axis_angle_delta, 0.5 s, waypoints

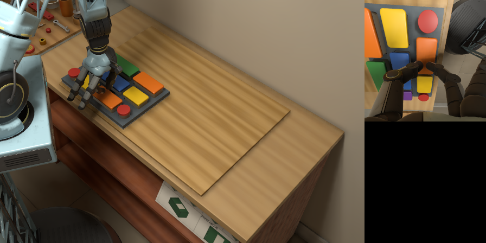R 353 322 109, 0 0 -100, -86 -51 0, 5, tips 0 -17 176, 30 128 154, 0 11 178, -30 127 155. Base. Camera 280 -861 1243, 20 63 -75, 96 -28 2

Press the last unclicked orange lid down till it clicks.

position: -0.5 0.7 0.5; rotation: -0.32 0.93 0.19 0.1; gripper: 0.5; thumb: 0.0 0.0 -0.1; index: 0.0 0.1 -0.1; middle: 0.0 0.0 0.0; ring: 0.0 0.1 -0.1
base: 0.0 0.0 0.0
